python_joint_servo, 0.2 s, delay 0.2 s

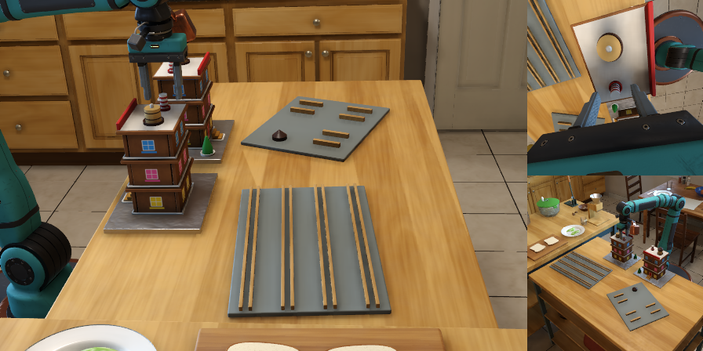R joints -1 -17 101 0 96 -102, 467 11 1100, 0 0 -100, -97 -23 0, 54. Base. Camera 1120 -1228 1597, -30 84 -45, 95 31 -5
arm.servo_j([-0.026, -0.303, 1.766, 0.000, 1.681, -1.780])
arm.gripper.move(0.054)
base.move(0.000, 0.000, 0.000)

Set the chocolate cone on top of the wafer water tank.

arm.servo_j([-0.201, -0.221, 1.665, 0.001, 1.701, -1.605])
